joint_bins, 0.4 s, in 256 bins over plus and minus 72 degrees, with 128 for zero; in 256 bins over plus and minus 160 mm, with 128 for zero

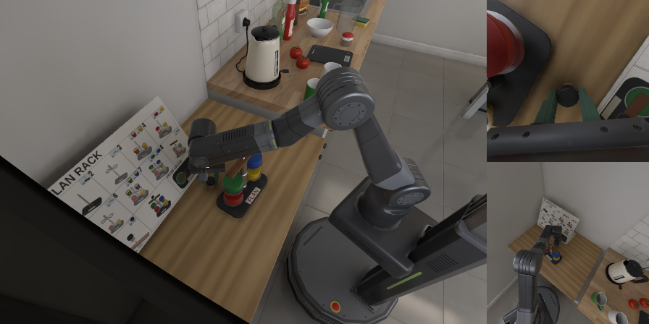R joints -49 49 61 0 70 -94, 511 420 32, 0 0 -100, 60 80 0, 32. Torso joints 370. Camera 76 671 757, 45 -42 -78, -67 -74 2

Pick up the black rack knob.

128 120 124 128 140 115 52 128
